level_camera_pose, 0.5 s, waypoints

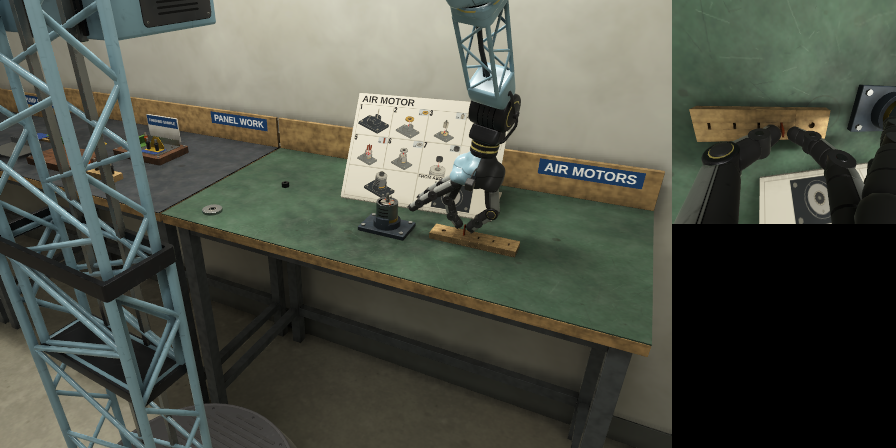R 293 574 1084, -11 99 6, -87 -13 47, 8, tips 0 -17 175, 30 124 157, 0 14 178, -30 124 157. Camera 625, -1 47 88, 100 2 0
R573643521489599506413487547008t500500500i500500500m500500500r500500500

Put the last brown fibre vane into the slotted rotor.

R573644521489599506413487547004t500502500m500496500
